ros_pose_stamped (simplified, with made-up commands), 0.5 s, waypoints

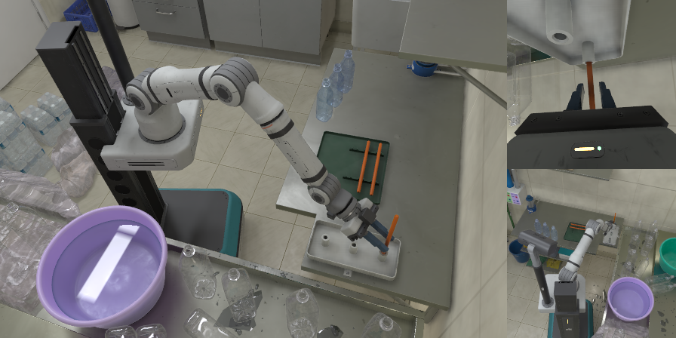R 766 -416 856, 75 -44 -50, 50 86 -1, 28. Camera 526 -988 1892, -10 62 -78, 99 7 -8
pose: {position: {x: 0.7661, y: -0.4157, z: 0.8563}, orientation: {x: 0.223, y: 0.836, z: -0.134, w: 0.484}}
gripper: {position: 0.0284}

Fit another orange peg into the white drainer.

pose: {position: {x: 0.7182, y: -0.3764, z: 0.8900}, orientation: {x: 0.273, y: 0.842, z: -0.098, w: 0.456}}
